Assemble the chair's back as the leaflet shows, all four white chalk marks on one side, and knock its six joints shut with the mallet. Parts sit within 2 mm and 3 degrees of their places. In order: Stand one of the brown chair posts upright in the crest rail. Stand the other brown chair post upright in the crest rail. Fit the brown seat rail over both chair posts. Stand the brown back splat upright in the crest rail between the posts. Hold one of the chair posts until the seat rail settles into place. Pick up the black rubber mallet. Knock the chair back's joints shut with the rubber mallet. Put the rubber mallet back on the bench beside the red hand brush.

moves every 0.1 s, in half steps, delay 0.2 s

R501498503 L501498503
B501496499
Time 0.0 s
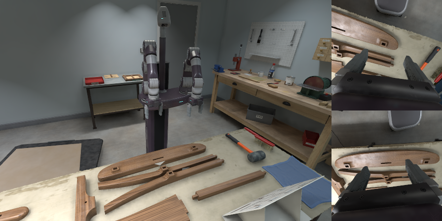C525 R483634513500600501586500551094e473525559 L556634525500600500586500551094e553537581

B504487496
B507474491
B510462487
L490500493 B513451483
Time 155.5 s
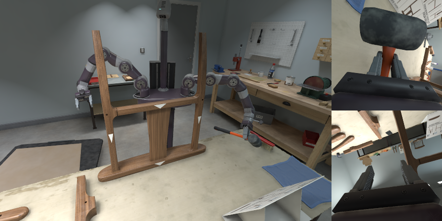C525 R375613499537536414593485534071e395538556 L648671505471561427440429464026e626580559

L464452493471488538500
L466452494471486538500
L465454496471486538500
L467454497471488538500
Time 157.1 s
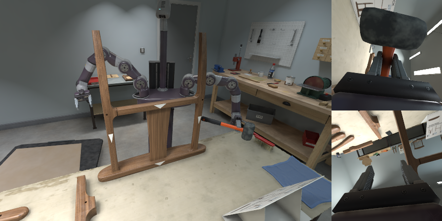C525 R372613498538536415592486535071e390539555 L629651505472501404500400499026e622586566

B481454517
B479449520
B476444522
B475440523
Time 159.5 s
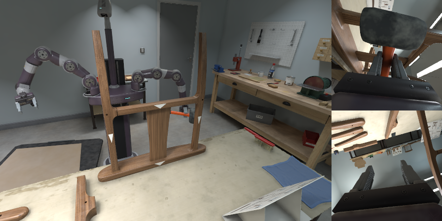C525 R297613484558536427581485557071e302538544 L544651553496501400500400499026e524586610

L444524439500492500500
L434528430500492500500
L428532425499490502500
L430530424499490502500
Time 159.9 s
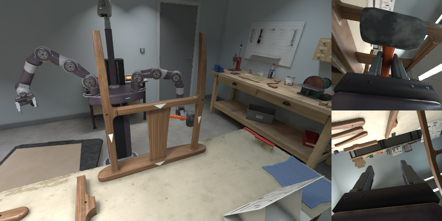C525 R297613484558536427581485557071e302538544 L534656541504501400499400499027e523588600

L443528421500492500500
L460522420500496500500
L488510425
L508516440500500500500
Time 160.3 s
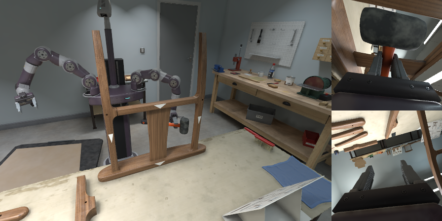C525 R297613484558536427581485557071e302538544 L523663524511501401499400499027e519594582

L514582467498500499500
L508658492
L502664505
L499562508
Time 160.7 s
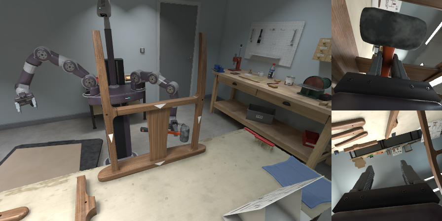C525 R296613484558536427581485557071e302538544 L524681515509499400499400501026e514613576

L500462504
L503378499
L493334497500504500500
L447386501496512498500
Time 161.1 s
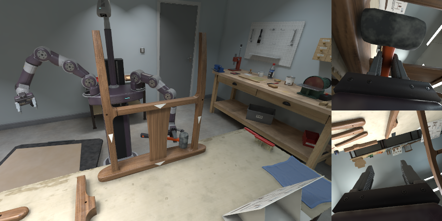C525 R297613484558536427581485557071e302539544 L524677516512502401500400498027e514608575

L401454508494518499500e497470481
L363490515496524500500
L344496509497528501500
L339494481499530502500
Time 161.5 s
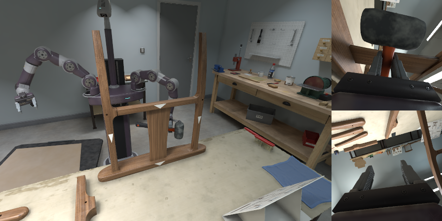C525 R296613484558536427581485557071e302538544 L506663517501501400499400499027e514596572

L353494452499528502500
L386496436499522502500
L425526437498516499500
L466612463
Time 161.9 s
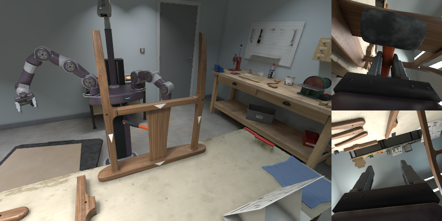C525 R296613484558536427581485557071e302538544 L476663508484501401500400499026e500598553

L492690492
L502634510
L502512510
L504422500
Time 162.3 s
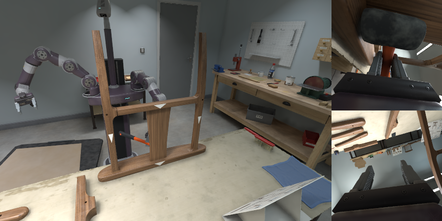C525 R296613484558536427581485557071e302538544 L471688504479495402497400506027e491624553

Re502500501 L502340494e530340461
L471352501497504501500
L429424513495508502500
L387478499495514502500
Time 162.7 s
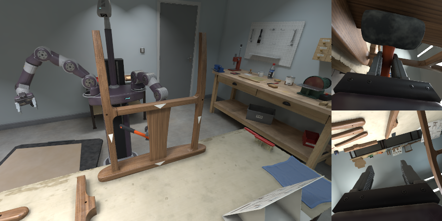C525 R297613484558536427581485557071e302538544 L470666504480503402499400497027e494599546

L361496469497518501500
L360500431498522499500
L373498400498524499500
L396494397498520499500
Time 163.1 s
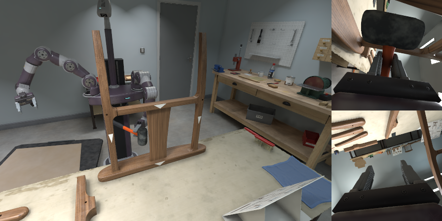C525 R296613484558536427581485557071e302538544 L443664497470501405500400499026e467599533

L419496420498514499500
L451556453
L482642481
L504680502
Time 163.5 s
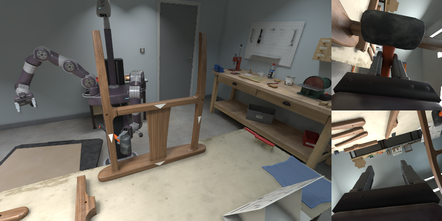C525 R296613484558536427581485557071e302538544 L424669479460501409499400500026e448601528

L508590508
L512482507
L497498497497504503500
hold
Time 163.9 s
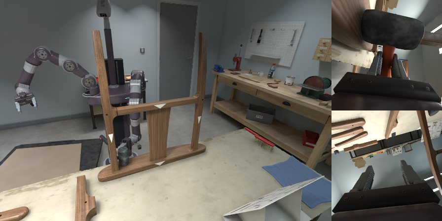C525 R296613485558536427581485557071e302538544 L423687479458497409498400504027e448621534

hold
R501496503 L503498499
hold
L504486500
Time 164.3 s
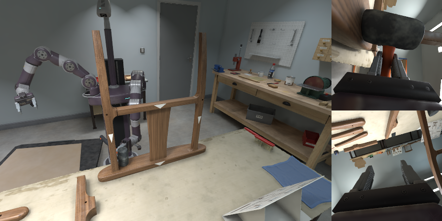C525 R296613484558536427581485557071e302538544 L422687478457494410500400507027e448623534

L506464501504498502500
L508434501504496502500
L507410503504498502500
L507400503504498502500
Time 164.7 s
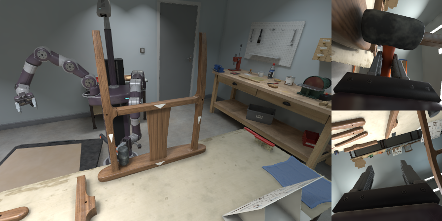C525 R296613484558536427581485557071e302538544 L423681479458497409500400503027e448615532

L507408503502498501500
L506434502500498500500
L504464500
hold
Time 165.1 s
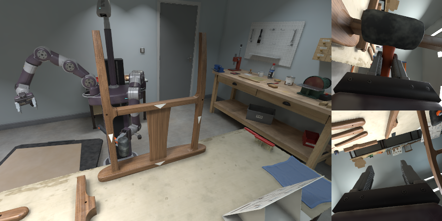C525 R296613484558536427581485557071e302538544 L424664479460501408500400499026e448596529

hold
hold
L478510525501500494500
L453526549504498486500
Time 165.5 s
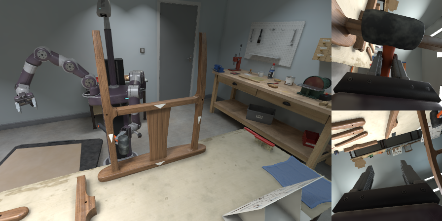C525 R296613484558536427581485557071e302538544 L425663479460500408500400500026e449595528

L420534555504494491500
L394532544500490500500
L382512517494486515500
L384482485489486526500
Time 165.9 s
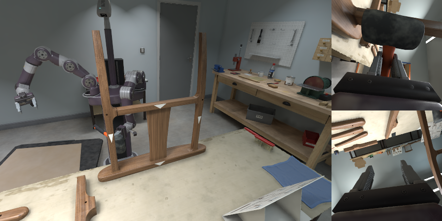C525 R296613484558536427581485557071e302538544 L409670488466504406495400497027e426601532

L404446455486486538500
L431420433483486545500
L453402423481488549500
L468396423483492549500
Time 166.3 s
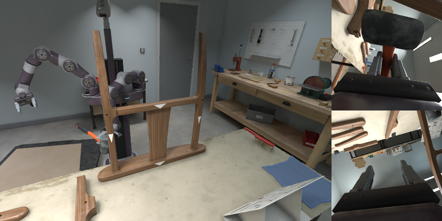C525 R296613484558536427581485557071e302538544 L389662479479488403521402507027e404600541

L477392427482492551500
L484388432482492551500
L487386440482492553500
L491386444482494553500
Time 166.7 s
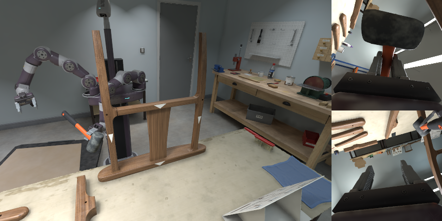C525 R296613484558536427581485557071e302538544 L383641464494473404554418520026e401593540

L495388452482494551500
L497390457482494551500
L496390463482494551500
L496390468484496552500
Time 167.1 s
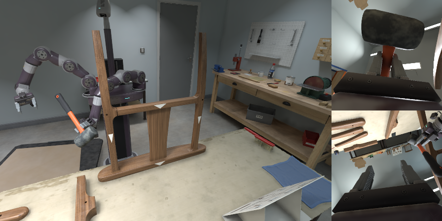C525 R296613484558536427581485557071e302538544 L382619453511463408579447531026e399586541

L496390474484496552500
L495394481485494550500
L495406487486496544500
L506426496488498534500
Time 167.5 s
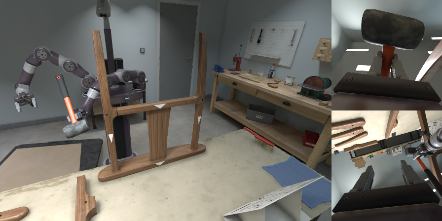C525 R296613484558536427581485557071e302538544 L381598446530462412591484538026e397580542

L556456522492498518500
L612480548
L645490562
Re498504499 L629492553e551426498
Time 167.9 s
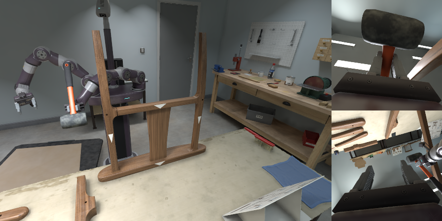C525 R296613484558536427581485557071e302538544 L391589450536463414592500539026e401566543

L561494524
L499496497
L450500479
L420494468
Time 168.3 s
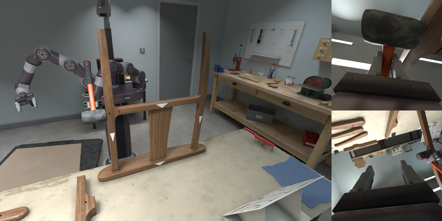C525 R296613484558536427581485557071e302538544 L405589456537463415592501540027e406558543

L393494456
L379494452
L417494471
L468494493498506499500
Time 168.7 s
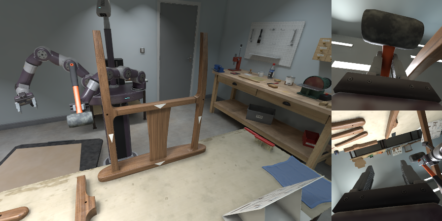C525 R296613484558536427581485557071e302538544 L384589446539464416591500542027e397575543

hold
hold
hold
hold
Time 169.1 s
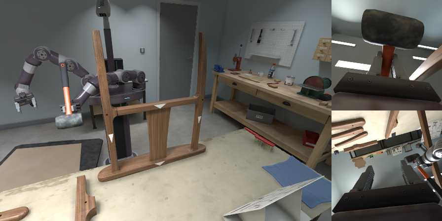C525 R297613484558536427581485557071e303538544 L380589445537463415592500540026e396577543

L498494506
L499490508
hold
hold
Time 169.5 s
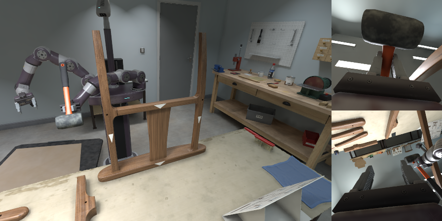C525 R296613484558536427581485557071e302538544 L379589445537463415592500540026e396577543

hold
hold
R501498503500500500492 L498478525498510490500
L498462551498520480500
